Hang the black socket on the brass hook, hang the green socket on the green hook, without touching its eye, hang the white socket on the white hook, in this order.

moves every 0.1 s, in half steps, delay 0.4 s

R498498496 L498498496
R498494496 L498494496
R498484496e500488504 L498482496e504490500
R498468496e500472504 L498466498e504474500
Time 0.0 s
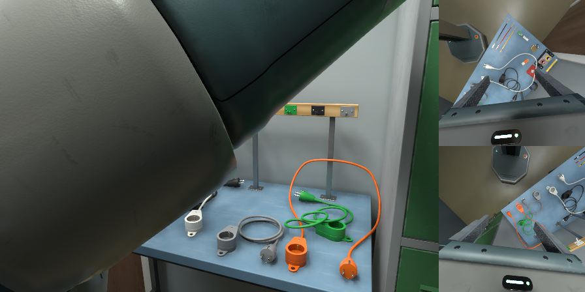C517 R537502395500600500465500594128e548467317 L417527501500600500465500594128e486464454

R498450496e500456504 L498450498e502456500
R498436496e496444506 L498436496e502446498
R498432496e496442506 L498432496e502444498
R498434496e496442506 L498432496e502444498
R498438496e498444506 L500436498e502446500
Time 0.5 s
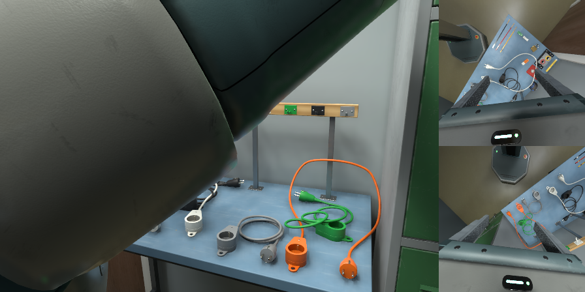C517 R537500395500600500465500594128e548463317 L417524501500600500465500594128e486460454

R498442498e500446504 L500440498e504448500
R498440498e500444504 L500440498e504446500
R498440496e500444504 L498440496e504446500
R498442496e500446504 L498442496e502446500
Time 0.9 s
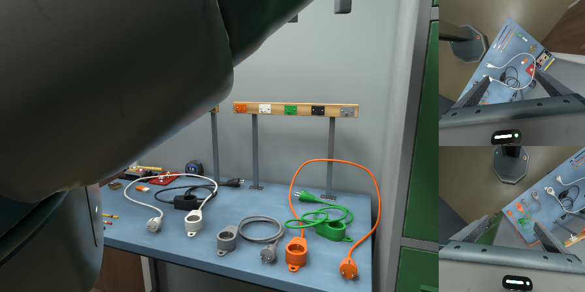C517 R537489395500600500465500594128e548454317 L417513501500600500465500594128e486450453

R498444496e500448504 L498444496e502448500
R498446496e500450504 L498446496e504450502
R500452496e504452502 L498452496e506454502
R500466496e506464502 L498464496e506464504
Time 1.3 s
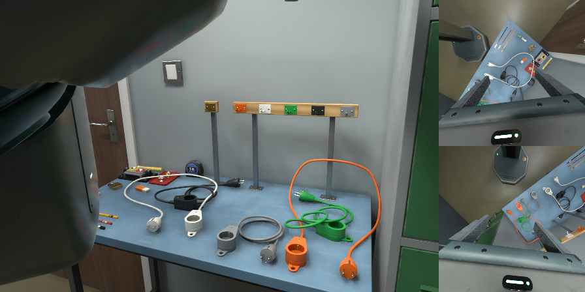C517 R537480395500600500465500594128e548444317 L417504501500600500465500594128e486441453

hold
R498492496
hold
hold
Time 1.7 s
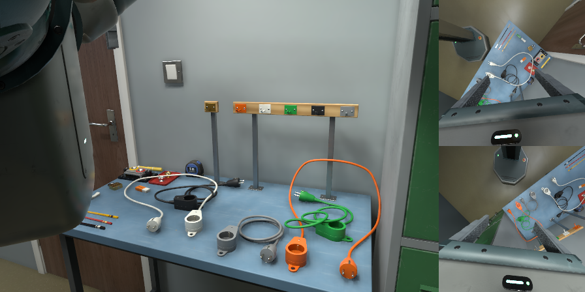C517 R537472395500600500465500594128e548436317 L417496501500600500465500594128e486433453

L510504496500500504460
L526514492500498510460
L556532487500494522460
L582548483498492534480
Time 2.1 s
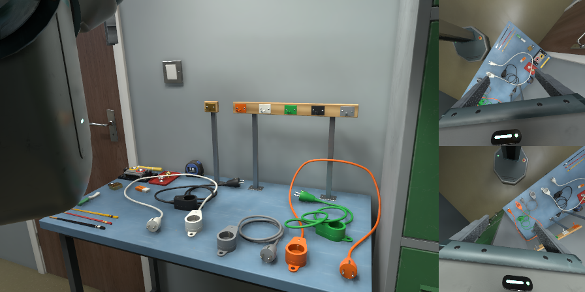C517 R537471395500600500465500594128e548435317 L417495501500600500465500594128e486432454

L598564481497488542500
L604574479497486546500
L602584477497484546500
L596592475497482544500
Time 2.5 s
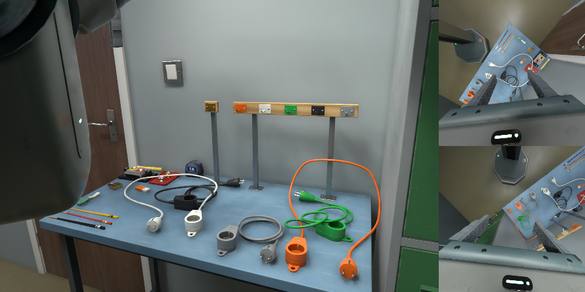C517 R536470395500600500465500594128e548435317 L424499500491600500463497593078e497441449

L590602473495482540500e563660423
L584610471494482534500e547648427
L578618471494486526500
L572624469496490518500
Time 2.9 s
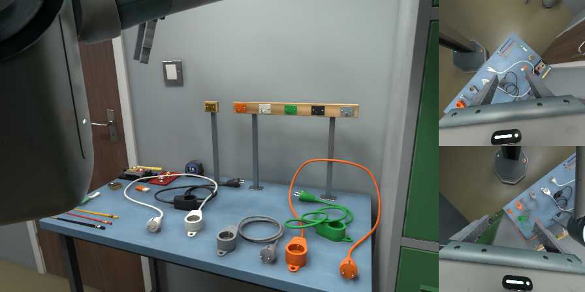C517 R537471395500600500465500594128e548435317 L441512497465594496457488589078e515468436

L566628469496496512500
L560632469496502506500
L556636469494508502500
L554638469492516498500
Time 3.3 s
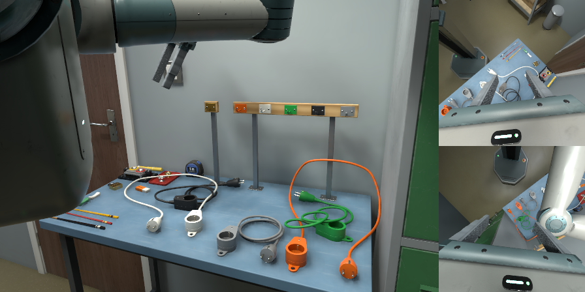C517 R537470395500600500465500594128e548435317 L454530493450586489452483586078e522491425

L554638469490524498500e501572438
L556638471490534498500
L556636473488542498500
L556636477488548500500
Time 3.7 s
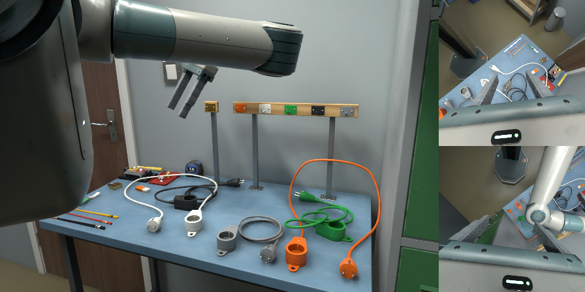C517 R537470395500600500465500594128e548435317 L464552489447584488455484588078e523506416

L552638481486554502500
L548638487486558506500
L534632496486556506500
L520618504490550506500
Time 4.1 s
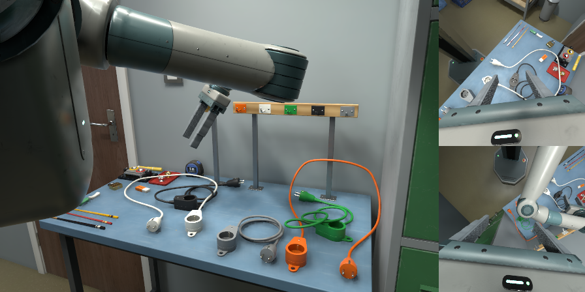C517 R537470395500600500465500594128e548435317 L473575485445583494474490596078e522517406

L504590508492538502500
L496562510496526500500
L492532506
L494514502
